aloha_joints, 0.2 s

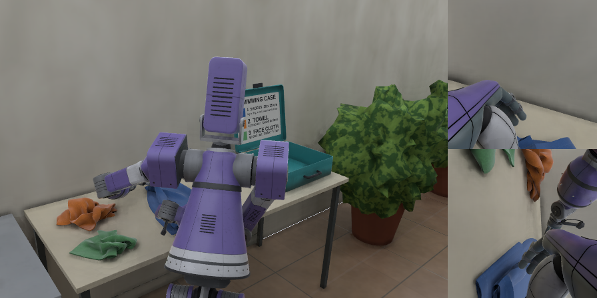R joints 41 -17 -98 99 -40 -98 7, 237 234 53, 67 -31 -67, 43 91 1, 52, tips 15 13 124, 21 80 126, 4 80 126, -12 80 122. L joints 38 64 -31 71 20 6 122, 587 475 56, 69 -58 -42, -65 -76 -1, 51, tips 15 -14 125, 21 -79 126, 4 -80 126, -12 -81 122. Torso joints 427. Base. Camera -1209 -222 922, 93 15 -33, 17 -98 3
[0.671, 1.113, -0.541, 1.246, 0.348, 0.105, 2.123, 0.53, 0.015, -0.014, 0.125, 0.021, -0.079, 0.126, 0.004, -0.080, 0.126, -0.012, -0.081, 0.122, 0.716, -0.296, -1.715, 1.727, -0.701, -1.704, 0.129, 0.54, 0.015, 0.013, 0.124, 0.021, 0.080, 0.126, 0.004, 0.080, 0.126, -0.012, 0.080, 0.122, 0.427, 0.000, 0.000, 0.000]

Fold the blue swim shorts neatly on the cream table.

[0.662, 1.162, -0.556, 1.290, 0.356, 0.067, 2.134, 0.56, 0.015, -0.012, 0.125, 0.021, -0.081, 0.125, 0.004, -0.081, 0.126, -0.012, -0.082, 0.122, 0.733, -0.305, -1.709, 1.751, -0.658, -1.726, 0.136, 0.56, 0.015, 0.013, 0.124, 0.021, 0.081, 0.126, 0.004, 0.081, 0.126, -0.012, 0.081, 0.122, 0.428, 0.000, 0.000, 0.000]
